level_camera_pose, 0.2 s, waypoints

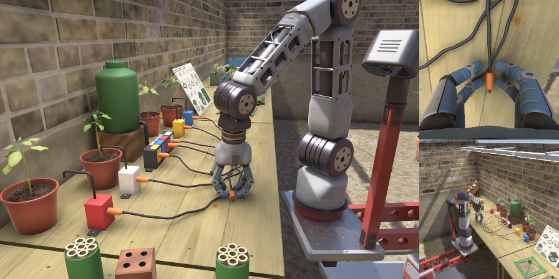R 57 392 720, -1 99 11, 100 0 3, 22, tips 19 -19 147, 18 19 147, -18 19 146, -18 -19 146. Base. Camera 409, 0 33 95, 100 1 0
R514598430499599511600500503022t500500500i500500500m500500500r500500500 B500500500

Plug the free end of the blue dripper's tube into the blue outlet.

R514599431500599511600500500013t500505500i500495500m500496500r500504500
